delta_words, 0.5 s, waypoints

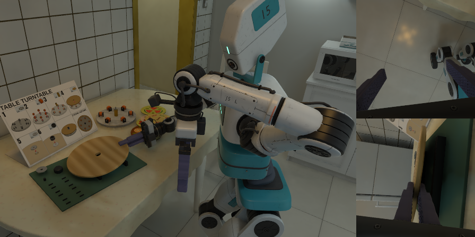R -232 745 1119, -84 17 -51, 15 98 9, 11. L 37 478 610, 0 100 0, 7 0 100, 128. Base. Camera 820, 2 47 88, 100 -5 0

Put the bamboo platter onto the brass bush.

R right 3 up 42 away 2 tipnear 1 cw 1 tipleft 1 close 11 L right 0 B500500500
